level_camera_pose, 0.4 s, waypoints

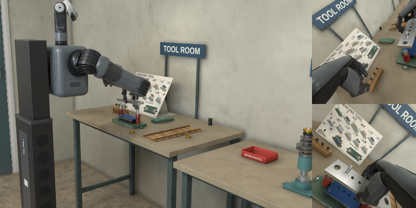R -156 435 2226, 3 100 3, 77 -4 64, 44, tips 16 14 124, 26 74 125, 6 74 124, -13 42 57. L -325 380 2489, 0 100 -1, -98 0 -21, 18, tips 17 -30 123, 25 -64 124, 6 -64 125, -13 -40 67. Base. Camera 1393, 0 20 98, 100 -1 0
R461609807503600503577496564044t500500500i500500500m500500500r500500500 L419595872500600499402500479018t500500500i500500500m500500500r500500500 B500500500

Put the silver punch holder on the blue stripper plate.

R460613808503600504577495564029t506542487i498480495m500480493r500501500 Li499501500r500500499
